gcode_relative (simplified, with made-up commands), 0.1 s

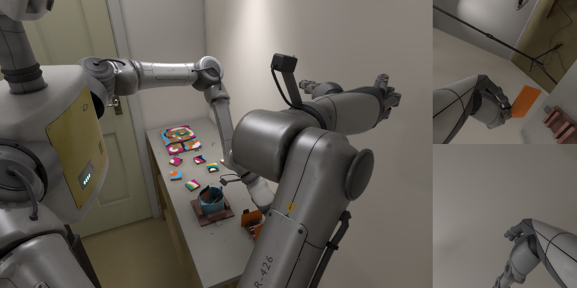R 647 -108 734, 24 97 -7, 97 -24 2, 104, tips 9 -10 133, 25 112 135, 7 113 135, -11 113 131. L 620 95 178, 48 6 -88, -26 96 -8, 0, tips 18 -45 133, 24 -60 133, 4 -57 131, -12 -67 131. Camera 420 -551 917, 2 83 -56, 100 -4 -2

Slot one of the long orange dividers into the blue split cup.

T2 G91 G1 X-11.8 Y14.1 Z8.9 A-0.1 B0.2 C2.2 S0.0
